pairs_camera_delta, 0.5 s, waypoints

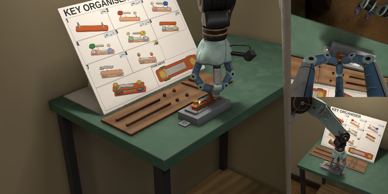R 177 -10 1058, 6 90 43, -86 27 -43, 9, tips 0 -13 132, 11 7 132, -11 6 132. Base. Camera 495, -6 -90 -43

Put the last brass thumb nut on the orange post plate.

position x=+0 y=+1 z=-1 rotation rx=+4.0 ry=+60.9 rz=+29.3 grip=-9 thumb thumb_x=+0 thumb_y=+3 thumb_z=-2 index index_x=-5 index_y=-3 index_z=-3 middle middle_x=+6 middle_y=-3 middle_z=-3 | base forward=+0 left=+0 turn_left=+0.0
